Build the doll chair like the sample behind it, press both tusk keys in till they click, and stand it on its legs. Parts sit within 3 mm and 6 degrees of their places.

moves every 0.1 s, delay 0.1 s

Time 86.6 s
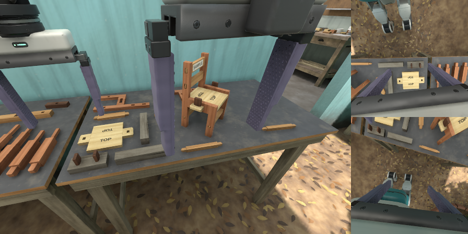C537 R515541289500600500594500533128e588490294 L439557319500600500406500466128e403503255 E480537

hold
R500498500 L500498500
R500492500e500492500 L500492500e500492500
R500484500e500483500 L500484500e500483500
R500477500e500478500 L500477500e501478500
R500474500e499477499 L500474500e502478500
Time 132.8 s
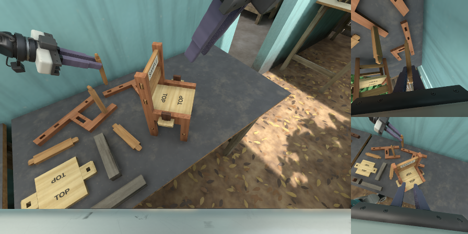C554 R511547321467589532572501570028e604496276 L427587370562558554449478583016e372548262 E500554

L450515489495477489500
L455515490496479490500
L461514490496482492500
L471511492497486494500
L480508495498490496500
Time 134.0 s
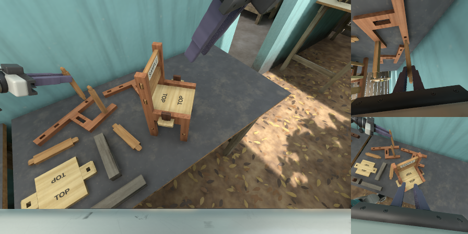C554 R511547321467589532572501570028e604495276 L399597363543552573414500551016e365544240 E500554

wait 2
L500505500500500499500
L500510500
L500512500
L500513499
L500512499
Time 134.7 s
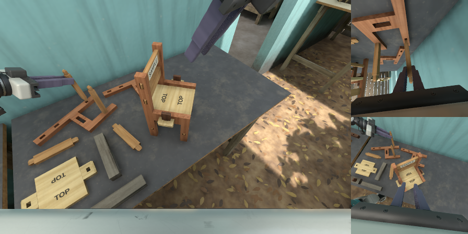C554 R511547321467589532572501570028e604495276 L399600363544552573414500551016e365545241 E500554

L500512500
L500507500
hold
hold
hold
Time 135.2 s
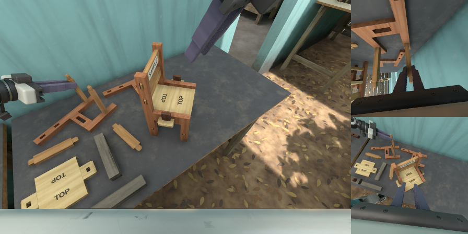C554 R511547321467589532572501570028e604495276 L399605363544552573414500551016e365547242 E500554

L500500500500500500512
hold
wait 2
L500499500
L498493497
L496485492
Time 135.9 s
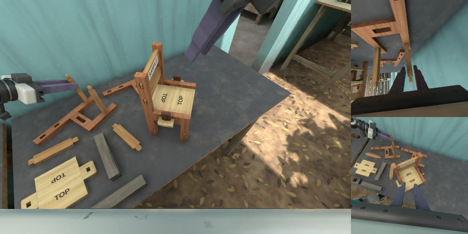C554 R511547321467589532572501570028e604495276 L399604363544552573414500551028e365547242 E500554

L492478485500501500500
L489476478499502501500
L485486465498506502500
L483500453497509502540
L483513449497510503540
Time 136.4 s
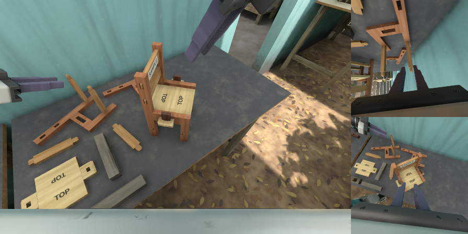C554 R511547321467589532572501570028e604495276 L394595352546554571416500554028e363539231 E500554

L484522449496511503540
L484526450495511503530
L485528450495510504500
L486529450496510505500
L486528451496510505500e502495487
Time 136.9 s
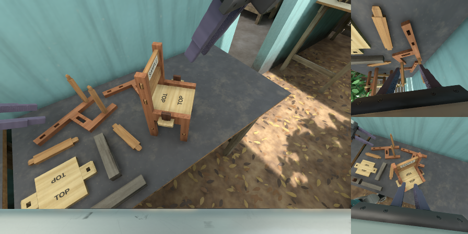C554 R511547321467589532572501570028e604496276 L385606323554562557428499570068e364532219 E500554

L487526453495509504500e501499491
L488524458496508503500
L491519467497506503500
L494513478497504503500
L497507488
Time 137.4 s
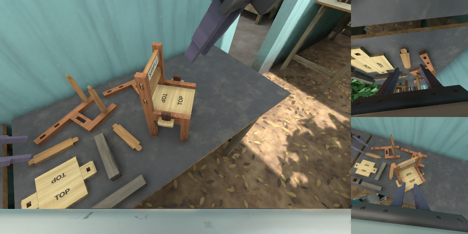C554 R511547321467589532572501570028e604496276 L378620299557569544440499580070e365530214 E500554

L499502497499501500500
hold
L500500501
L500501500500500500482
L502507501
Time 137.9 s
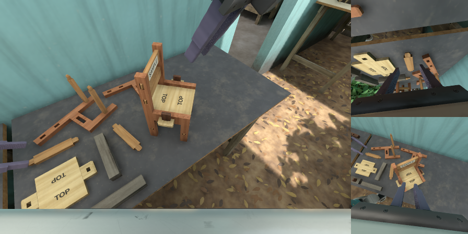C554 R511547321467589532572501570028e604496276 L377622296558571541442500581070e365529214 E500554

L503513503
L505519505500500501500
L506522505
L506519504
L504514502
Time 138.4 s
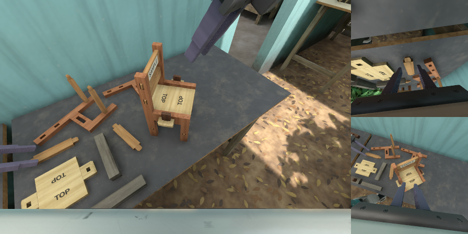C554 R511547321467589532572501570028e604496276 L379630298557571541442500581052e364533218 E500554

L502507501
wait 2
L500500500500500500460
L500500501500500500460
L500500500500500500460
hold
L500500500
hold
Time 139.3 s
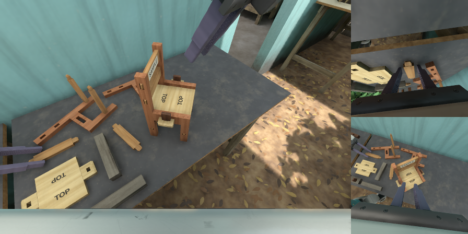C554 R511547321467589532572501570028e604496276 L380633299557571541442500581052e364534220 E500554

hold
hold
L500500500500500500467
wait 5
L500489500
L499478501500501501500
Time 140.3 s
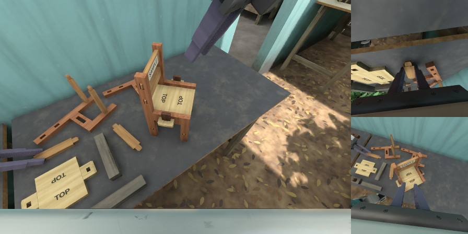C554 R511547321467589532572501570028e604496276 L380633299557571541442500581033e364534220 E500554

L495471503500504506500
L490468506500507511500
L486468510499510517500
L484470512499512521500e502493495
L485474512500513523500e501497498
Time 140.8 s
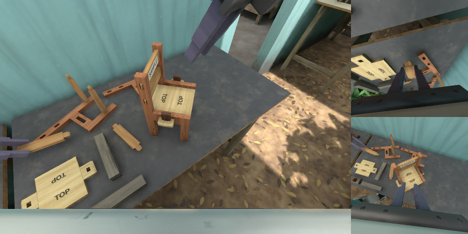C554 R511547321467589532572501570028e604496276 L376618302548580535451491587033e365528215 E500554

L486476512500513524500
L489478512499512524500
L492480512499512524500
L494482511499513524500
L496483510499513523500
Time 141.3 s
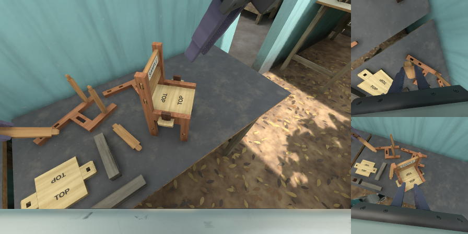C554 R511547321467589532572501570028e604495276 L370604308514596526481477596033e365526217 E500554

L498484510499513523500
L500486510499513524500
L502488509499512524500
L503490508499512524500
L504493507499513523500
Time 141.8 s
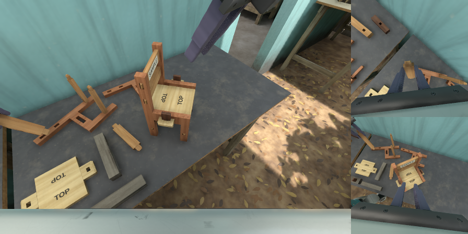C554 R511547321467589533572501570028e604495276 L369596313476594525516479596033e363532225 E500554

L505497506499513523500
L505502505499512523500
L505505504499512521500
L505506502499509516500
L503506501500506511500
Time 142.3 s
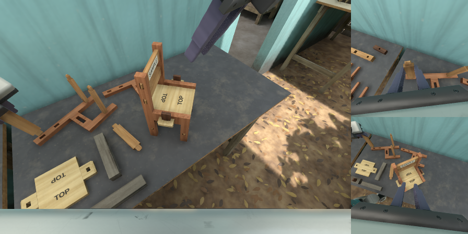C554 R511547321467589532572501570028e604495276 L372595317444576533545495589033e364542235 E500554

L501503501500504506500
hold
hold
L500503500501500501500
L499506500501500502500
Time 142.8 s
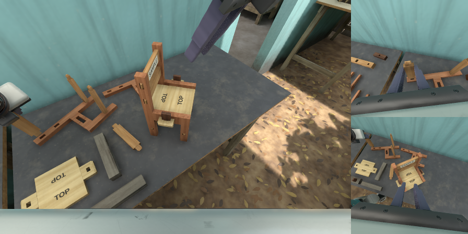C554 R511547321467589532572501570028e604495276 L373597317439570536551500586033e364545236 E500554

L499507500501500503500
L499507500502500502500
L499509500501500501500
L499510500
L500512500
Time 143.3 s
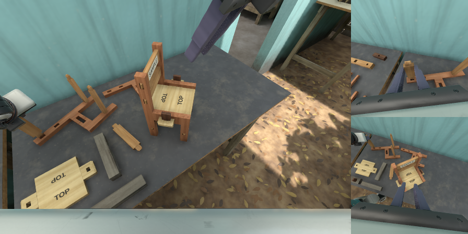C554 R511547321467589532572501570028e604495276 L372600317436567538551500586033e364546237 E500554

L500515500
L500516500
hold
hold
L499508500
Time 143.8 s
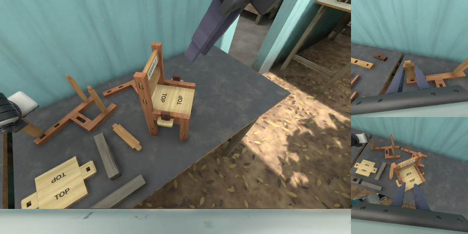C554 R511547321467589533572501570028e603496276 L372601317434564539551500586033e364548238 E500554

L499500500
L500492500
L501486500
L500488500
hold
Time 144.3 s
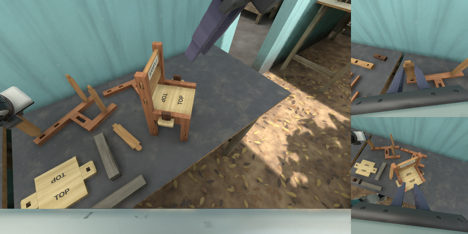C554 R511547321467589532572501570028e604495276 L372597317436567538551500586033e364545237 E500554

hold
hold
L501505500
L502510500501500501500
L501513500
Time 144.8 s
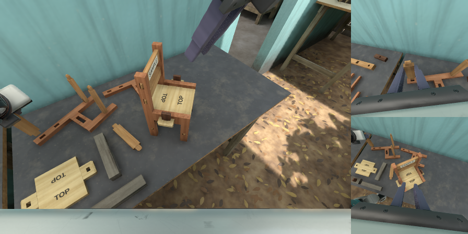C554 R511547321467589533572501570028e604495276 L372597317436567538551500586033e364546237 E500554

L500513500
L500512500
L501515500
hold
hold
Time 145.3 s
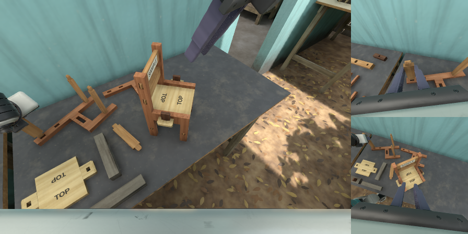C554 R511547321467589533572501570028e603496276 L372601317434564539551500586033e364548238 E500554

hold
hold
L499508501
L499500501
L500492500
L501486500
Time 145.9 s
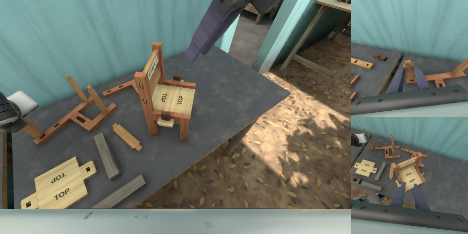C554 R511547321467589532572501570028e604495276 L372600317435565539551500586033e364547237 E500554

L500488499
hold
hold
hold
L501505501
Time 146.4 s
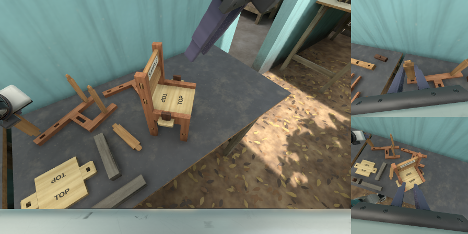C554 R511547321467589532572501570028e604495276 L372596317436566538551500586033e364545237 E500554

L501511501500499500500
L500513501e500502503
L500513500
L500512500
L500511499
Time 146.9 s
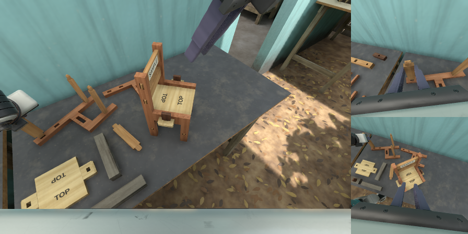C554 R511547321467589533572501570028e604495276 L373601317435566538550500586033e364547238 E500554

L500507500
hold
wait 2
L500500500500500500512
hold
hold
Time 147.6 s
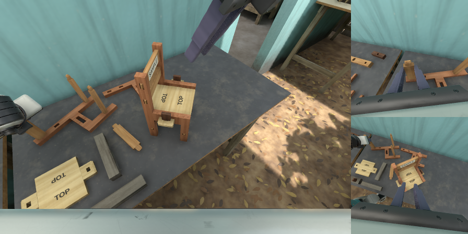C554 R511547321467589532572501570028e604495276 L373605317435566538550500586033e365548238 E500554

hold
hold
hold
L502495499
L505487497
